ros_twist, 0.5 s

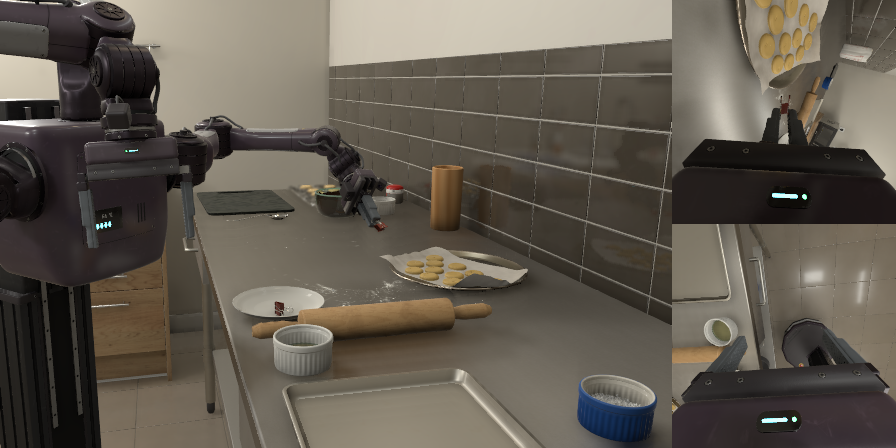R 384 -188 220, 15 -7 -99, -70 -71 -6, 110. L 366 541 106, 67 -53 -53, 50 -21 84, 11. Camera 996 -765 414, -48 85 -22, 87 49 1

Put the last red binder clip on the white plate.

right_twist: {linear: {x: 0.000, y: 0.000, z: 0.000}, angular: {x: 0.00, y: 0.00, z: 0.00}}
right_gripper: {position: 0.110}
left_twist: {linear: {x: -0.014, y: -0.206, z: 0.056}, angular: {x: 0.07, y: 0.09, z: -0.47}}
left_gripper: {position: 0.000}
